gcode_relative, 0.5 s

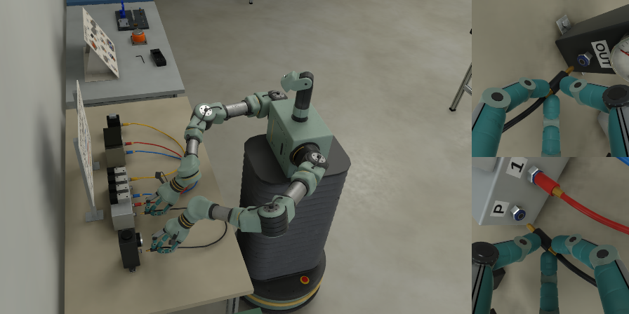R 662 116 59, 65 -1 -76, -76 0 -65, 11, tips 0 -20 147, 11 4 146, -9 3 146. L 663 298 57, 65 0 -76, 76 0 65, 11, tips 0 20 146, 10 -4 145, -9 -4 146. Base. Camera 725 1286 1400, -24 -70 -67, -96 27 6

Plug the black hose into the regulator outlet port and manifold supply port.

T1 G91 G1 X0.0 Y-1.5 Z0.6 A0.0 B0.0 C0.0 S0.0
T2 G91 G1 X-0.4 Y-1.7 Z0.2 A0.0 B0.0 C0.0 S0.0
